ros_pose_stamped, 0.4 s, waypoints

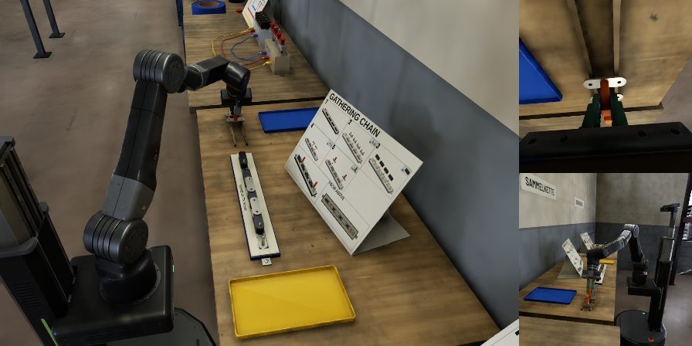R 443 610 63, 1 51 -86, -100 1 0, 13. Base. Camera 290 -735 793, 15 78 -61, 98 -18 0
pose: {position: {x: 0.4435, y: 0.6095, z: 0.0629}, orientation: {x: -0.678, y: 0.686, z: 0.185, w: 0.187}}
gripper: {position: 0.0132}
base: {forward: 0.0000, left: 0.0000, turn_left: 0.000}

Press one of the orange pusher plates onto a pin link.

pose: {position: {x: 0.4411, y: 0.5738, z: 0.1018}, orientation: {x: -0.621, y: 0.739, z: 0.166, w: 0.202}}
gripper: {position: 0.0000}
base: {forward: 0.0000, left: 0.0001, turn_left: 0.000}
